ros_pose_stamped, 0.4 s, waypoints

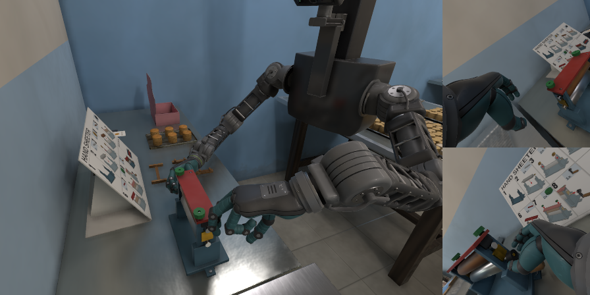R 652 -74 91, 37 91 -18, 93 -38 0, 31, tips 15 24 125, 24 70 126, 6 70 125, -10 41 66. L 732 269 245, 27 -22 -94, -73 59 -35, 50, tips 15 -14 124, 24 -79 125, 6 -80 125, -10 -41 65. Base. Camera 949 498 588, -54 -69 -48, -80 61 3
right_pose: {position: {x: 0.6522, y: -0.0736, z: 0.0912}, orientation: {x: -0.636, y: -0.428, z: -0.533, w: 0.357}}
right_gripper: {position: 0.0311}
right_thumb: {thumb_x: 0.0151, thumb_y: 0.0237, thumb_z: 0.1246}
right_index: {index_x: 0.0238, index_y: 0.0698, index_z: 0.1257}
right_middle: {middle_x: 0.0062, middle_y: 0.0699, middle_z: 0.1254}
right_ring: {ring_x: -0.0103, ring_y: 0.0405, ring_z: 0.0658}
left_pose: {position: {x: 0.7318, y: 0.2688, z: 0.2451}, orientation: {x: -0.421, y: 0.890, z: -0.159, w: 0.076}}
left_gripper: {position: 0.0499}
left_thumb: {thumb_x: 0.0148, thumb_y: -0.0143, thumb_z: 0.1243}
left_index: {index_x: 0.0241, index_y: -0.0789, index_z: 0.1250}
left_middle: {middle_x: 0.0064, middle_y: -0.0795, middle_z: 0.1251}
left_ring: {ring_x: -0.0097, ring_y: -0.0407, ring_z: 0.0654}
base: {forward: 0.0000, left: 0.0000, turn_left: 0.000}

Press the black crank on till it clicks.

right_pose: {position: {x: 0.6544, y: -0.0682, z: 0.0912}, orientation: {x: -0.637, y: -0.428, z: -0.533, w: 0.357}}
right_gripper: {position: 0.0296}
right_thumb: {thumb_x: 0.0151, thumb_y: 0.0270, thumb_z: 0.1246}
right_index: {index_x: 0.0239, index_y: 0.0671, index_z: 0.1256}
right_middle: {middle_x: 0.0063, middle_y: 0.0676, middle_z: 0.1253}
right_ring: {ring_x: -0.0102, ring_y: 0.0400, ring_z: 0.0658}
left_pose: {position: {x: 0.7318, y: 0.2686, z: 0.2452}, orientation: {x: -0.421, y: 0.890, z: -0.159, w: 0.076}}
left_gripper: {position: 0.0502}
left_thumb: {thumb_x: 0.0149, thumb_y: -0.0138, thumb_z: 0.1243}
left_index: {index_x: 0.0241, index_y: -0.0790, index_z: 0.1250}
left_middle: {middle_x: 0.0063, middle_y: -0.0796, middle_z: 0.1250}
left_ring: {ring_x: -0.0097, ring_y: -0.0405, ring_z: 0.0649}
base: {forward: 0.0001, left: 0.0000, turn_left: 0.000}
